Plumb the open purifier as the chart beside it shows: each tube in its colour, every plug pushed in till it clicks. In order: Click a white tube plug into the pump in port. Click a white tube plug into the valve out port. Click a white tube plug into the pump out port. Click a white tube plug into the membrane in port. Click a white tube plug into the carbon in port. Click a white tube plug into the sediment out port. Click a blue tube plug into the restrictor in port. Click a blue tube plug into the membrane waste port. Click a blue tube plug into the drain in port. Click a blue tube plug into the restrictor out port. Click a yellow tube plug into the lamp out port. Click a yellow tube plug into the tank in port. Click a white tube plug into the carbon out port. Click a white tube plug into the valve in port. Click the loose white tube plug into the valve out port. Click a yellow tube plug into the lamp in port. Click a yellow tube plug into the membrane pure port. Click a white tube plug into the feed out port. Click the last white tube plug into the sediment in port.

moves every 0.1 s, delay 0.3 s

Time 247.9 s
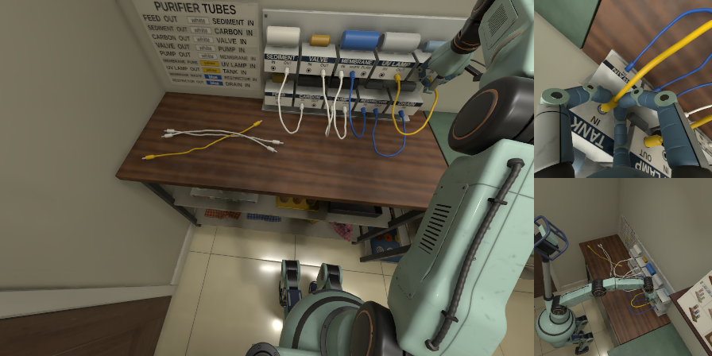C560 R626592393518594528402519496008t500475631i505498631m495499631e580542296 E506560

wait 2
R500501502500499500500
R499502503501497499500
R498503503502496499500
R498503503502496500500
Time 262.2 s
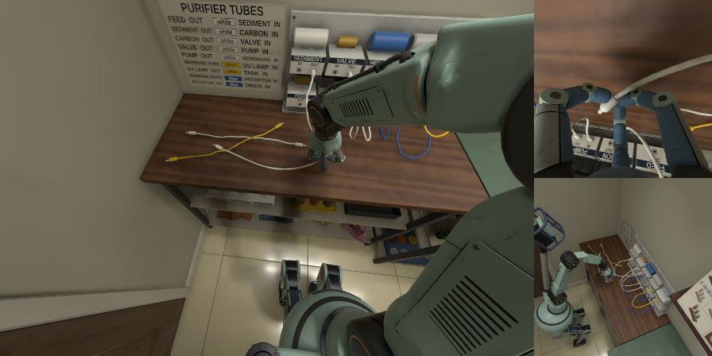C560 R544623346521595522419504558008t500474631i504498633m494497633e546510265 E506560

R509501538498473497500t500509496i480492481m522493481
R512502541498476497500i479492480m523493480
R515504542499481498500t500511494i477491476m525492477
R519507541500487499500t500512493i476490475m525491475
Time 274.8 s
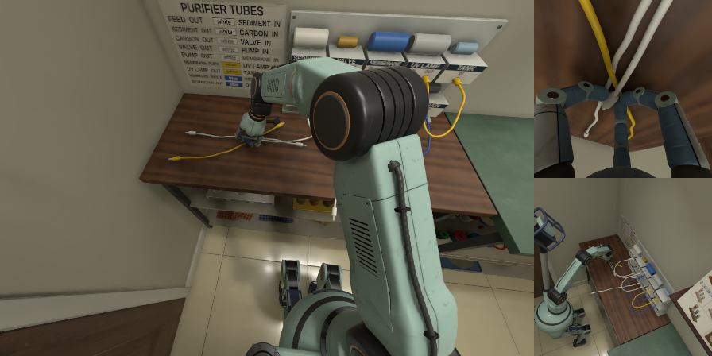C560 R476637370469595505483500401011t500471633i506501636m495499635e527538296 E506560

Ri475489473m525490474
hold
Rt500513493
hold
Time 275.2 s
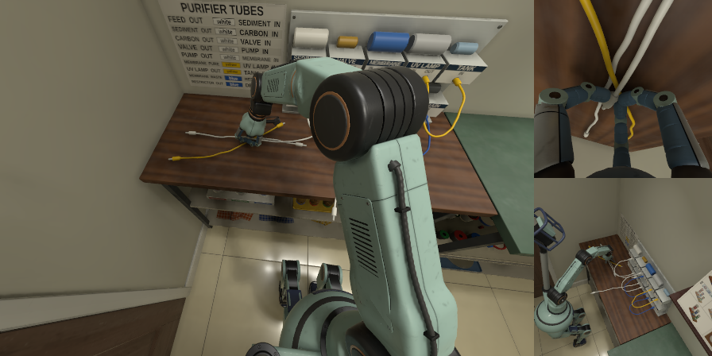C560 R476637370469595505483500401009t500473632i505498634m496498633e527538296 E506560

hold
hold
hold
hold
hold
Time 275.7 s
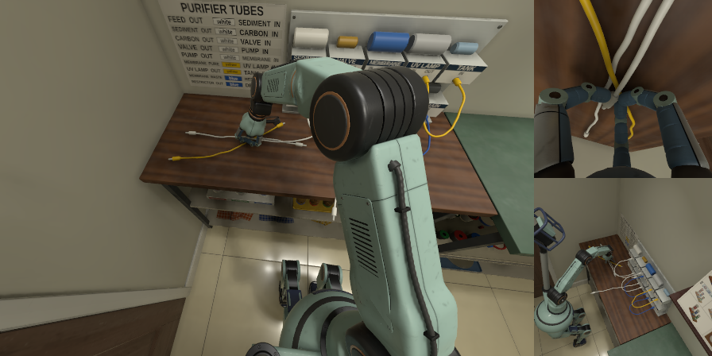C560 R476637370469595505483500401008t500474632i505498634m496499633e527538296 E506560

hold
hold
R500499500501500499500
R501493499504501496500
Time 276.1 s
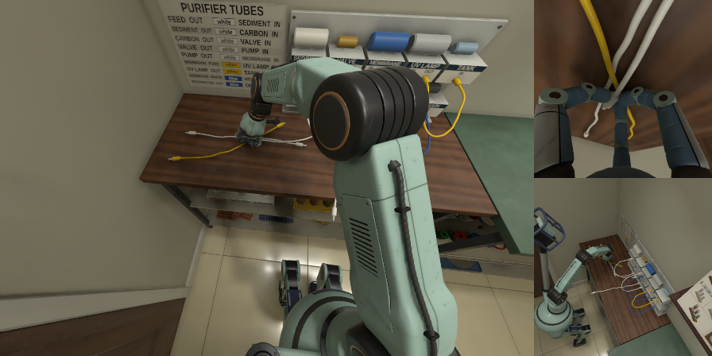C560 R476637370469595505483500401008t500474631i505498634m496498633e527538296 E506560

R502487497508503492500
R503489495514504488500
R504495495519504487500
R504499495521502490500
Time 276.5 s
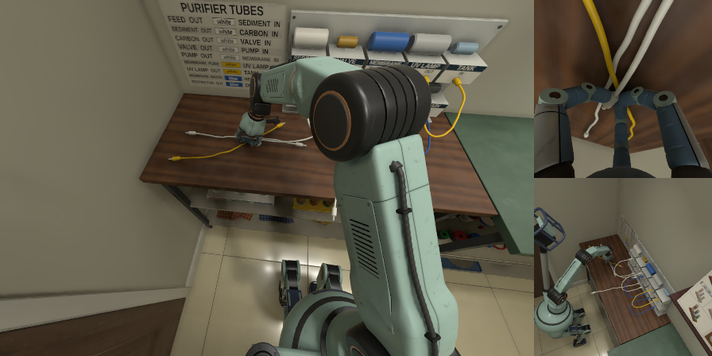C560 R476636370471596508482503402008t500474631i505498634m496499633e527537295 E506560

R505500495521500495500
R505500496519499500500
R504499496516497504500
R504499496511495507500
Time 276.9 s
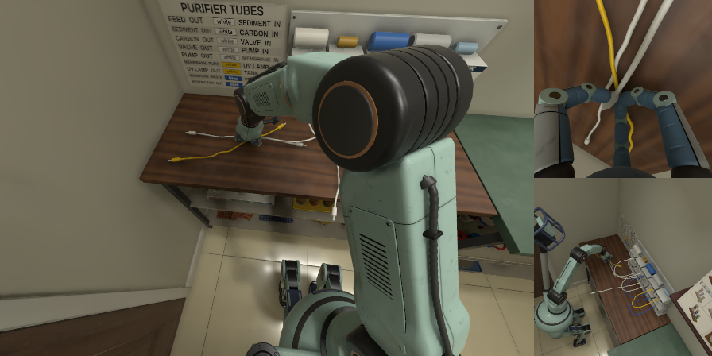C560 R478633369487594533480530407008t500474631i505498634m496499633e525528286 E506560

R505499496507495509500
R505500495503494511500
R506501493499493513500
R507500494497493513500
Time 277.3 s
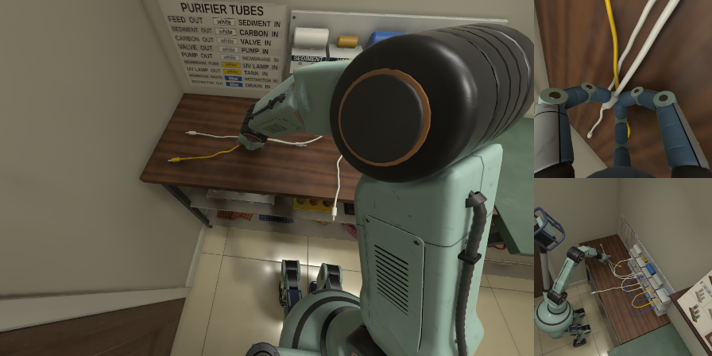C560 R480633367481583553482550415008t500474631i505498634m496499633e528523281 E506560

R507500494494493511500
R506501493491493508500
R507502492488492506500
R508503491485491503500
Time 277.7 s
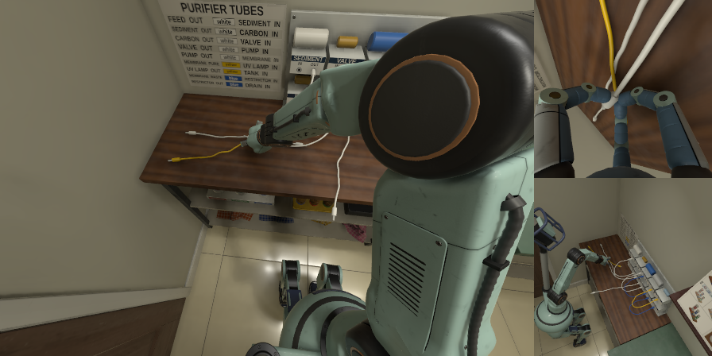C560 R481632365461577550481547414008t500474631i505498634m496499633e534521280 E506560

R509503490483491499500
R509503491483491494500
R508503491483492488500
R508505493484493484500
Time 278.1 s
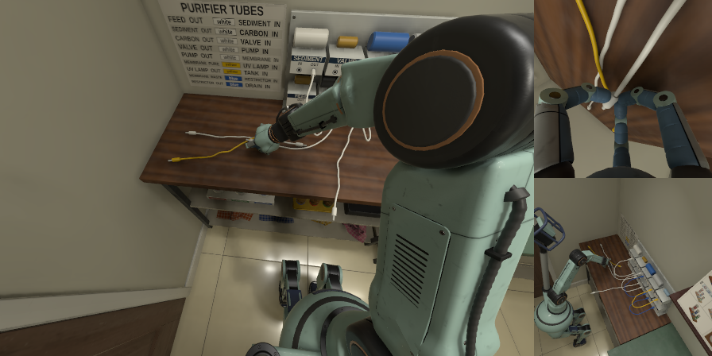C560 R484633360449580531488529405008t500474631i505498634m496499633e538522283 E506560

R506508496489495486500
R502511498494497491500
R500508499
hold
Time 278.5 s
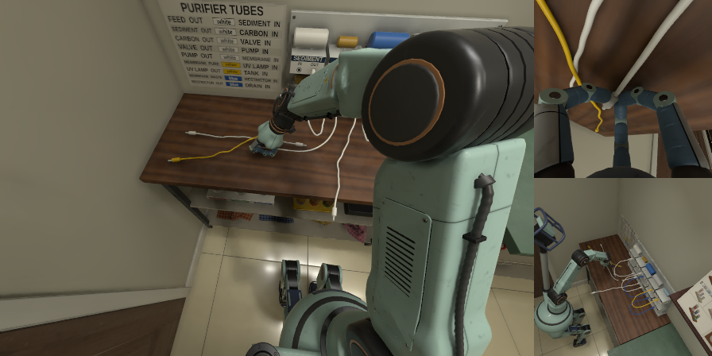C560 R488635356461592504502505400008t500474631i505498634m496499633e536526287 E506560

hold
hold
Rt500500507i492500501m507500501
Rt500501509
Rt500503509i492500501m507500501
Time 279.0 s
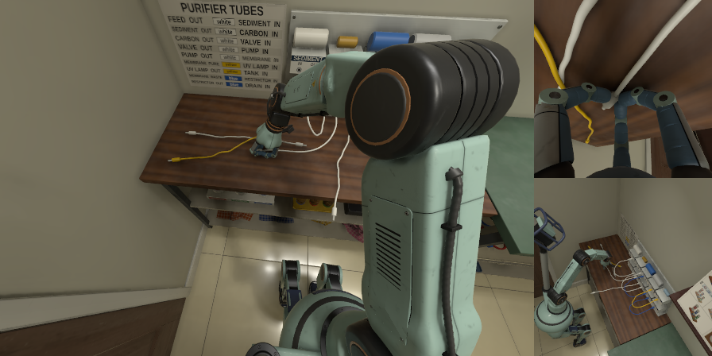C560 R489638355468595498505500400008t500474631i505498634m496499633e534529290 E506560

Rt500502507i494501502m505501502
Rt500501502i495501502m505501502
Rt500500498i497501502m504501502
Rt500491498i498502502m502502502
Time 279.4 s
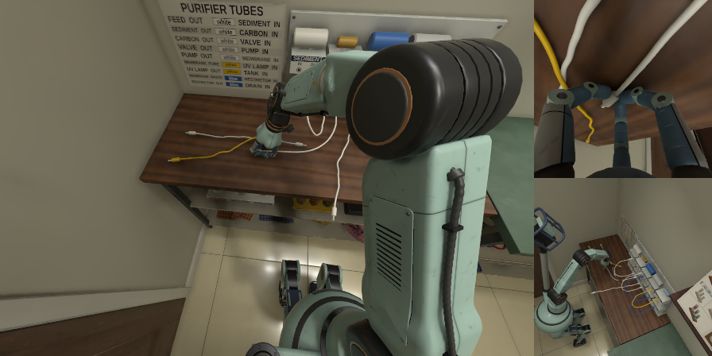C560 R489637355468595499505500400009t500474640i506500639m495499638e534528289 E506560

Rt500489498i496503502m503502501
Rt500490498i493504501
Rt500497503i491506501
Rt500501505i491508501
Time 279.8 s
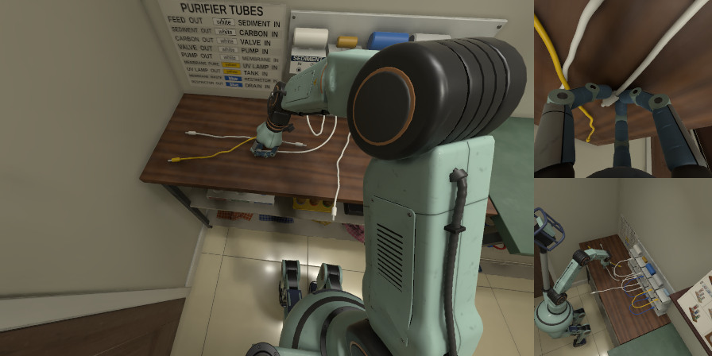C560 R489637355468595499505501400010t500473640i505500642m493501643e535528289 E506560

Rt500502505i493510502
Rt500500504i496512502m506501499
Ri500508499m508500495
R495509497498505499500t500496496i504499488m508499486
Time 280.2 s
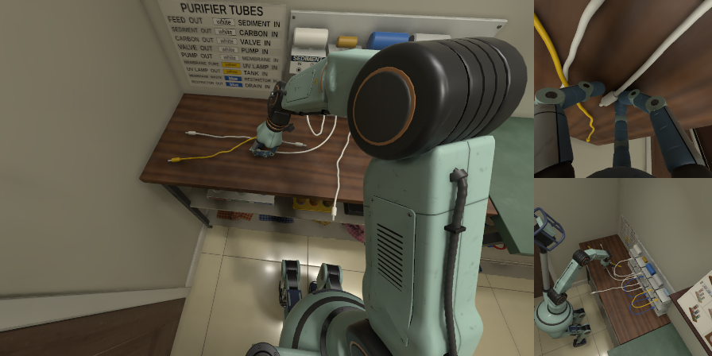C560 R490637355468595499505501400015t500464642i501500643m490501645e535528289 E506560

R492512497498512499500
R491512497498514500500t500497495
R492510497498511500500t500501496
R494510497497506500500
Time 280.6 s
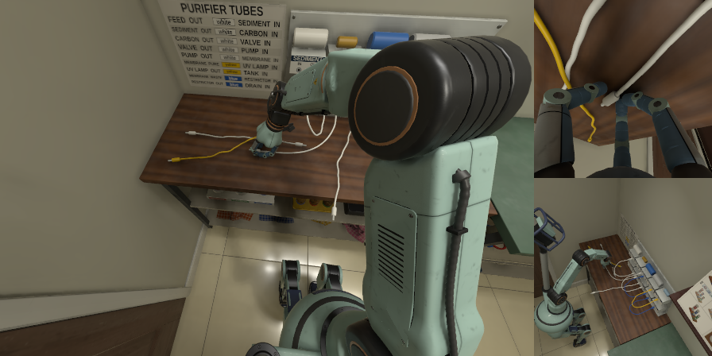C560 R489637356469595501501502400018t500466643i502506642m491503643e534528289 E506560

R496511497t500503497
R498511498t500506497
R499512499t500506498
hold
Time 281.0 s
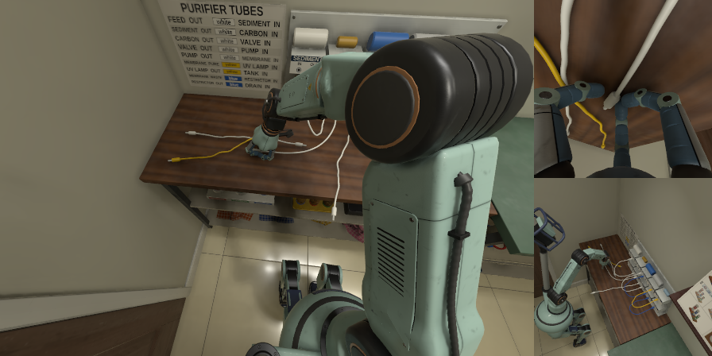C560 R487639355470595506485502401016t500465635i506503634m493501634e533527288 E506560

hold
hold
hold
Rt500498501m505501498
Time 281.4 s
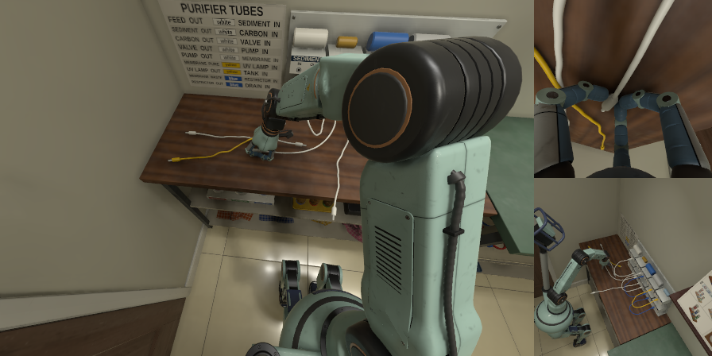C560 R487639355470595504485500401012t500471632i504502632m492501634e533528289 E506560

Rt500504499i492496493m513496490
Rt500511495i484491484m521492481
Rt500515493i480489479m525490476
R497510500
Rm524492478
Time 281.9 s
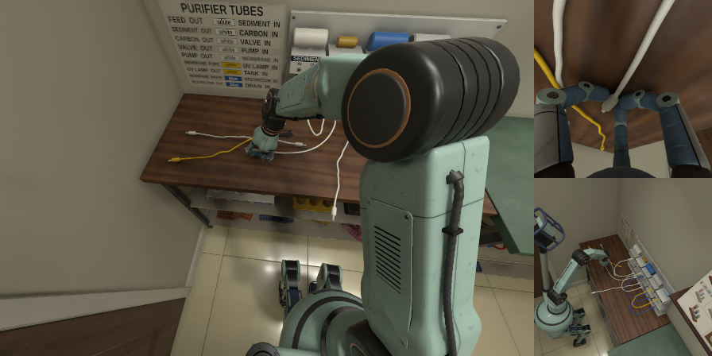C560 R487639355471596504485499401011t500471632i503501631m492500633e533528289 E506560

R497510501m524492479
hold
hold
R500494502503502504500
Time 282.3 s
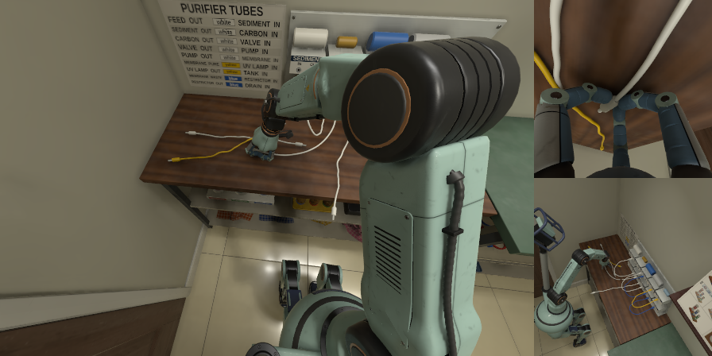C560 R487639355471596504485499401007t500475631i502500631m492498631e533528289 E506560

R504478503506504507500
R513467504510509511500t500509496i482492482m522493481
R522464504514515514500t500505498i486494487m519495486
R528464505517519513500
R529465507518521509500
